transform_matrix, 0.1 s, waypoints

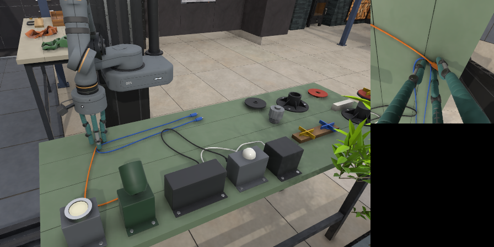R 364 -201 841, 0 0 -100, -54 -84 0, 34. Base. Camera 1127 -250 1391, -74 38 -55, 44 90 4
matrix: 0.839 -0.545 -0.001 0.364 -0.545 -0.839 0.001 -0.201 -0.001 -0.001 -1.000 0.841; gripper: 0.034
base: 0.000 0.000 0.000

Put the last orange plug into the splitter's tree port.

matrix: 0.838 -0.545 0.008 0.364 -0.545 -0.838 0.000 -0.200 0.007 -0.004 -1.000 0.839
